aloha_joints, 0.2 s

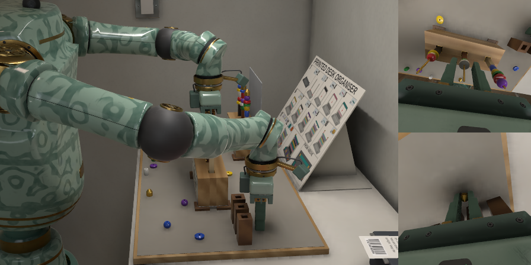R joints 86 29 -97 78 108 -90 86, 554 -174 831, 0 0 -100, -16 -99 0, 15. L joints 90 16 -82 97 122 -119 120, 462 24 962, 1 0 -100, 0 -100 0, 31. Torso joints 302. Camera 348 -1192 1412, 7 94 -34, 100 -8 -1
[1.573, 0.281, -1.425, 1.686, 2.137, -2.082, 2.092, 0.29, 1.505, 0.510, -1.688, 1.356, 1.888, -1.564, 1.503, 0.13, 0.302]

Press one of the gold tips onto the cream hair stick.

[1.578, 0.284, -1.426, 1.693, 2.142, -2.082, 2.098, 0.29, 1.507, 0.510, -1.687, 1.357, 1.891, -1.566, 1.504, 0.00, 0.302]
